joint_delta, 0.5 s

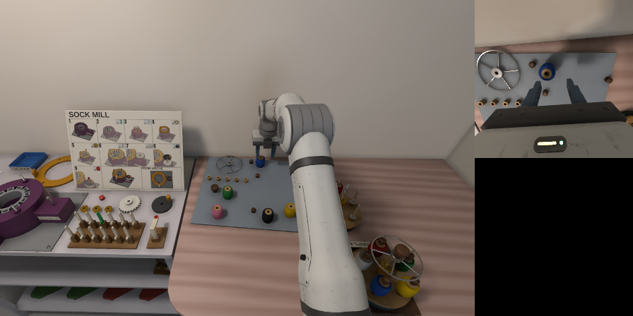R joints -5 53 66 -1 56 4, 764 56 88, 9 0 -100, 2 -100 1, 51. Torso joints 481. Base. Camera 9 153 721, 76 2 -65, 3 -100 0

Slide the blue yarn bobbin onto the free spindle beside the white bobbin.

R489531447498517516500
